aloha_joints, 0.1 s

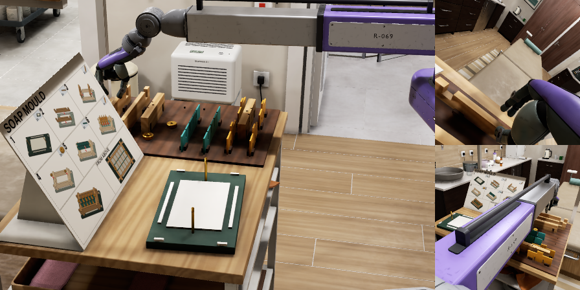R joints 18 88 305 0 -51 0, 908 -265 89, 0 0 -100, 95 -31 0, 25, tips 15 27 122, 24 68 123, 6 68 123, -9 31 78, -18 32 70. Torso joints 699. Base. Camera 841 1564 851, -11 -89 -45, -99 12 1
[0.318, 1.535, 0.305, 0.005, -0.886, -0.005, 0.27, 0.015, 0.027, 0.122, 0.024, 0.068, 0.123, 0.006, 0.068, 0.123, -0.009, 0.031, 0.078, -0.018, 0.032, 0.070, 0.699, 0.000, 0.000, 0.000]

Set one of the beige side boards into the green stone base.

[0.318, 1.531, 0.305, 0.006, -0.883, -0.005, 0.27, 0.015, 0.027, 0.122, 0.024, 0.068, 0.123, 0.006, 0.068, 0.123, -0.009, 0.031, 0.078, -0.018, 0.032, 0.071, 0.699, 0.000, 0.000, 0.000]
